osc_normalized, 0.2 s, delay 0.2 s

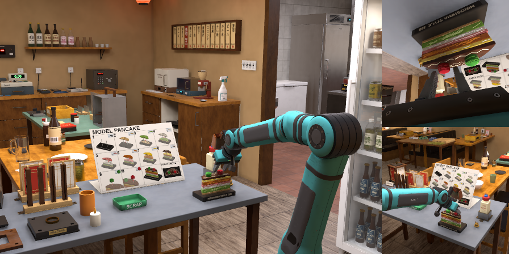R 566 -29 119, 67 -4 -74, 6 100 0, 37. Base. Camera -963 861 645, 88 -43 -19, -44 -90 1

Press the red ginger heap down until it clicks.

[0.003, 0.005, 0.007, 0.000, 0.000, 0.000, 0.33, 0.000, 0.000, 0.000]
